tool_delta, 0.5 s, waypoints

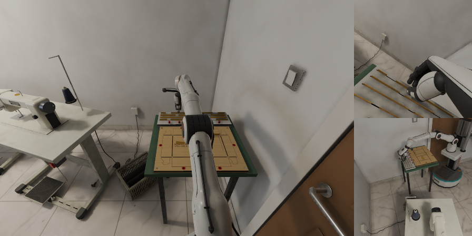R 12 598 940, -1 100 -2, 0 2 100, 7, tips 22 52 177, 33 81 178, 9 81 178, -14 58 93, -30 55 85. Base. Head -23 36. Camera 1473, 0 59 81, 100 0 0

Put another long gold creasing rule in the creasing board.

R500501526499499499499t500501500i500500500m500500500r500500499l500500500 B500500500
